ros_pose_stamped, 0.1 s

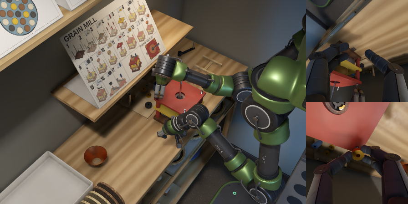R 574 54 186, 8 7 -99, -50 87 2, 16, tips 0 -17 145, 12 16 146, -12 16 146. L 416 188 142, 24 -25 -94, 71 71 -1, 32, tips 0 25 146, 12 -24 147, -12 -24 147. Base. Camera -57 991 1427, 38 -53 -76, -81 -59 1
right_pose: {position: {x: 0.5742, y: 0.0545, z: 0.1855}, orientation: {x: -0.256, y: 0.965, z: 0.023, w: 0.049}}
right_gripper: {position: 0.0159}
right_thumb: {thumb_x: 0.0000, thumb_y: -0.0168, thumb_z: 0.1447}
right_index: {index_x: 0.0115, index_y: 0.0161, index_z: 0.1459}
right_middle: {middle_x: -0.0115, middle_y: 0.0164, middle_z: 0.1458}
left_pose: {position: {x: 0.4157, y: 0.1882, z: 0.1420}, orientation: {x: 0.376, y: 0.910, z: -0.071, w: 0.159}}
left_gripper: {position: 0.0324}
left_thumb: {thumb_x: 0.0000, thumb_y: 0.0252, thumb_z: 0.1457}
left_index: {index_x: 0.0115, index_y: -0.0243, index_z: 0.1469}
left_middle: {middle_x: -0.0115, middle_y: -0.0244, middle_z: 0.1468}
base: {forward: 0.0000, left: 0.0000, turn_left: 0.000}

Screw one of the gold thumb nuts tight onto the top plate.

right_pose: {position: {x: 0.5741, y: 0.0546, z: 0.1860}, orientation: {x: -0.256, y: 0.965, z: 0.023, w: 0.048}}
right_gripper: {position: 0.0008}
right_thumb: {thumb_x: 0.0000, thumb_y: -0.0035, thumb_z: 0.1395}
right_index: {index_x: 0.0115, index_y: 0.0050, index_z: 0.1420}
right_middle: {middle_x: -0.0115, middle_y: 0.0054, middle_z: 0.1418}
left_pose: {position: {x: 0.4157, y: 0.1882, z: 0.1419}, orientation: {x: 0.376, y: 0.910, z: -0.071, w: 0.159}}
left_gripper: {position: 0.0322}
left_thumb: {thumb_x: 0.0000, thumb_y: 0.0253, thumb_z: 0.1458}
left_index: {index_x: 0.0115, index_y: -0.0242, index_z: 0.1470}
left_middle: {middle_x: -0.0115, middle_y: -0.0240, middle_z: 0.1471}
base: {forward: 0.0000, left: -0.0002, turn_left: 0.000}
